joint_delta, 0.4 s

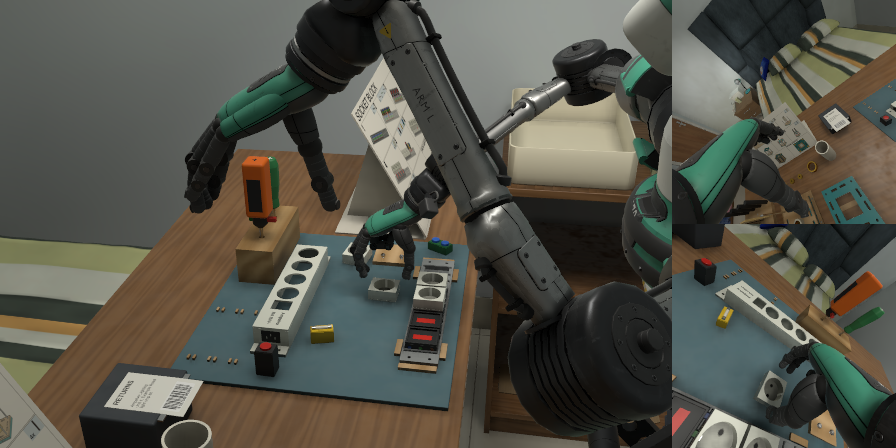R joints 77 71 -96 119 38 -55 70, 472 -251 64, 0 0 -100, 100 -4 0, 59, tips 15 10 125, 24 83 126, 6 83 126, -10 40 66, -22 39 60. L joints 94 57 -44 98 72 -105 31, 497 299 462, 0 0 -100, -100 0 0, 96, tips 15 12 123, 21 -106 124, 4 -106 125, -13 -107 122, -28 -104 102. Torso joints 298. Base. Camera 286 948 775, 20 -87 -45, -98 -20 -3

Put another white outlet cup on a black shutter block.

R490495497490485509508501t500500500i500500500m500500500r500500499l501500499 B500500500
